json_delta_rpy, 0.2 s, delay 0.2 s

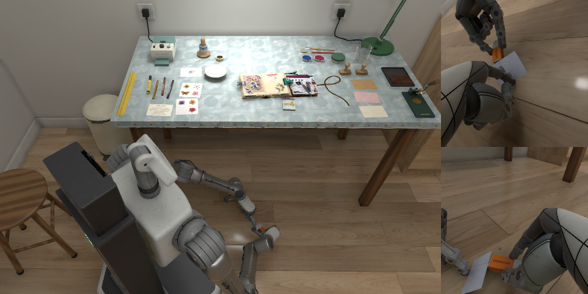R 556 -167 48, 14 47 -87, 97 -22 3, 7, tips 16 34 134, 17 65 136, 7 48 67, -11 47 60. L 562 -16 11, -1 4 -100, -11 99 4, 0, tips 27 -86 102, 31 -119 131, 6 -44 70, -10 -41 64. Camera -190 -584 1666, 46 48 -75, 71 -70 0

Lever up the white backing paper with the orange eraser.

{"right": {"position": {"x": 0.2, "y": 3.7, "z": -0.2}, "grip": 0.00}, "left": {"position": {"x": 0.0, "y": 0.1, "z": 0.0}}}
